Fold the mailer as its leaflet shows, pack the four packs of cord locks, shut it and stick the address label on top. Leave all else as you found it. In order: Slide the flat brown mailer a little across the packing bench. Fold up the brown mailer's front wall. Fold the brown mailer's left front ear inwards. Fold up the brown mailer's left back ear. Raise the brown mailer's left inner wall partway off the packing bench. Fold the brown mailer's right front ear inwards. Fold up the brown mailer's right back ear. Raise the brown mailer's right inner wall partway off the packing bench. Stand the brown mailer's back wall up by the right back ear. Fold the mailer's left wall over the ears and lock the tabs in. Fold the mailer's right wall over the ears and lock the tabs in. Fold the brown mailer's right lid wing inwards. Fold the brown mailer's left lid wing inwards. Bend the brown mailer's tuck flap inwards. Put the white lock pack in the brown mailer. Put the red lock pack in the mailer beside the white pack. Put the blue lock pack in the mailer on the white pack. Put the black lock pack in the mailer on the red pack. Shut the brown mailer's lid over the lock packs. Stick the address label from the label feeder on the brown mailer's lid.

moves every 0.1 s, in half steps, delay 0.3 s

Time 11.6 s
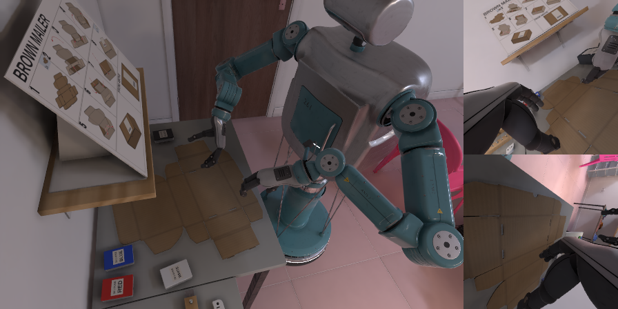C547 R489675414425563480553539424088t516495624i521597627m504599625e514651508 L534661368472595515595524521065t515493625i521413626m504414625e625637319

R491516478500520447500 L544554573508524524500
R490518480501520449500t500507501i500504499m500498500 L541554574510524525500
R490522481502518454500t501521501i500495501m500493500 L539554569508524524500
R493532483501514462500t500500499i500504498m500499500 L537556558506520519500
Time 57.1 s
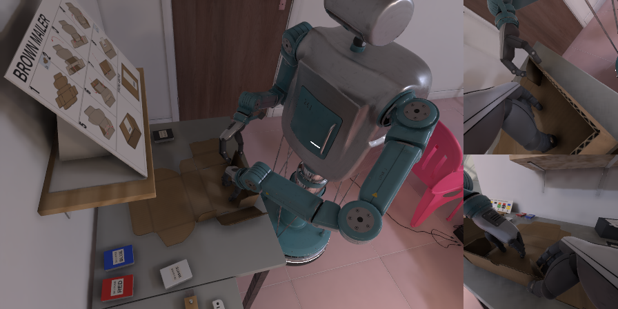C547 R521692425522579443407500464024t515525625i521568625m504559625e577677516 L516701394476597491536500407036t513489624i515420625m506457573e590641333

R505502493i500496499m500498499
R502502494t501506499i500497500m501497499
R499502496t501506499i500497500
Rt502507498i500497499m500496498
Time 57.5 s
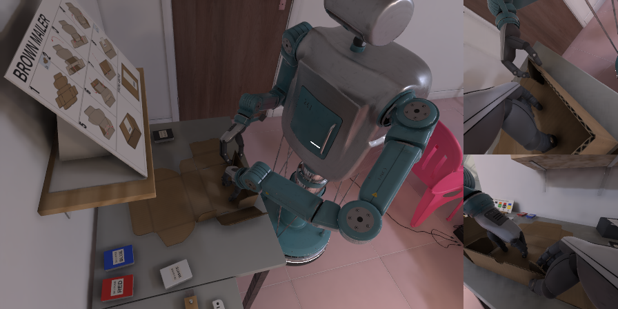C547 R522693423522579443407500464018t515529624i521565624m504558625e577678514 L516701394476597491536500407036t513489624i515420625m506457573e590641333

R499502497t502508498i500497499
hold
Rt501501500i500502500m500498499
Ri500501501m500497500
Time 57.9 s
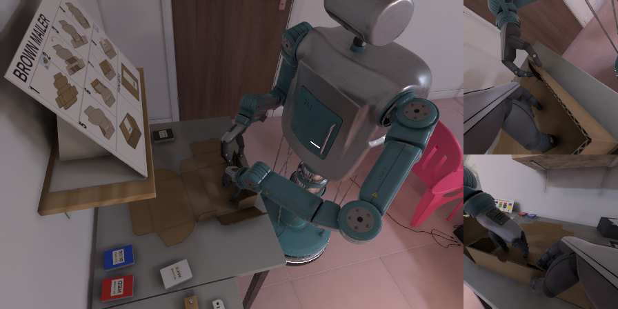C547 R522693423522579443407500464011t515533623i521561624m504557624e578678514 L516701394476597491536500407036t513489624i515420625m506457573e590641333

Ri500501501
hold
Ri500499500
Rt501502500m500498499
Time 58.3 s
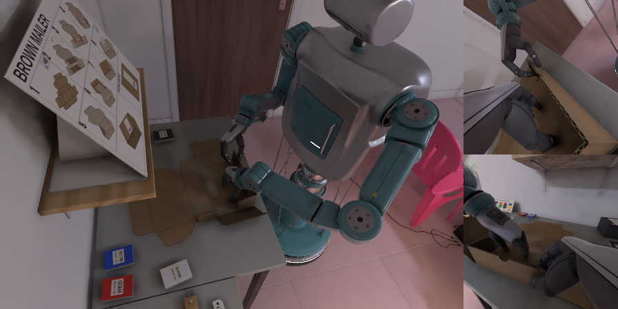C547 R522693423522579443407500464010t515534623i521562624m504556624e578678514 L516701394476597491536500407036t513489624i515420625m506457573e590641333

Rt500501500
R495500502i500501500m500499500
R494500506t500499500m500501500
R493500508t500499500i500503500m500502500
R492500510t500498499i500503500m500502499
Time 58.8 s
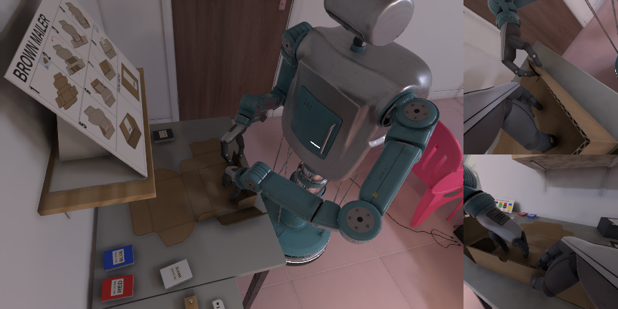C547 R522693423522579443407500464010t515533623i521561624m504555624e578678514 L516701394476597491536500407036t513489624i515420625m506457573e590641333

R493500508t500498499i500503500m500502499
R493498508t500493500i500507501m500510500
R492498510500498500500t500485501i500514501m500518501
R491498514500496500500t500483501i500516501m500516501
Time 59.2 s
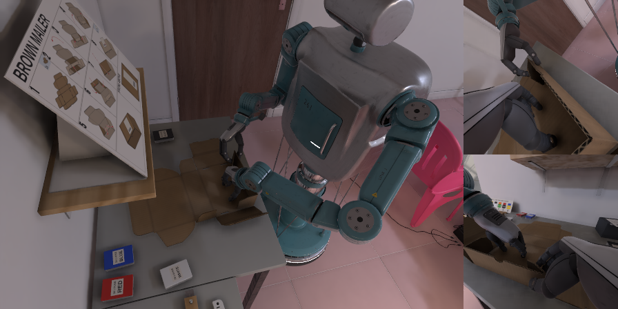C547 R521693425522579443407500464017t515530623i521564624m504558624e577678516 L516701394476597491536500407036t513489624i515420625m506457573e590641333

R490498516501492498500t500492501i500509500
R489498519501488498500t500500501i500502500
R488498521500488500500t500503500
R487494525502486501500
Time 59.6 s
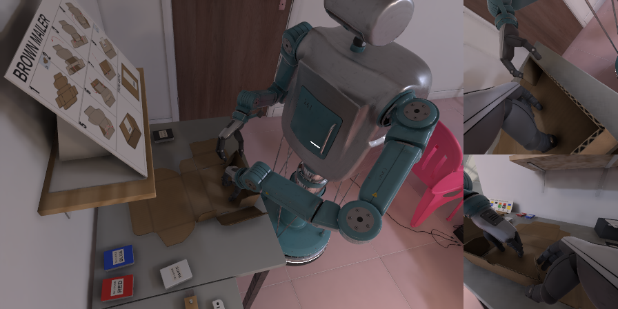C547 R520692428523579443407500462048t515514624i521579626m504575625e575677518 L516701394476597491536500407036t513489624i515420625m506457573e590641333

R477488534507478505500
R468482542511470506500i500499500
R465478545512466507500i500498500
R469480540511470506500
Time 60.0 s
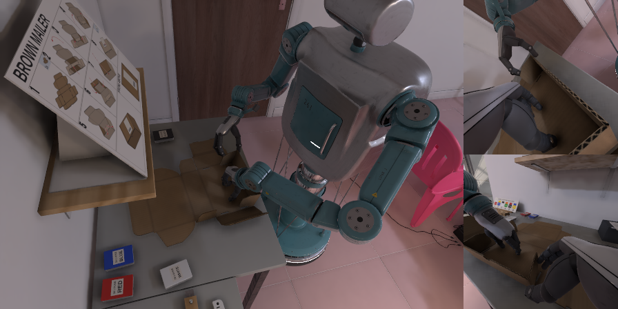C547 R518691433528580447412500453047t515516624i521579626m504577625e569674525 L516701394476597491536500407036t513489624i515419625m506457573e590641333

R479488522505484504500
hold
R498502499
hold
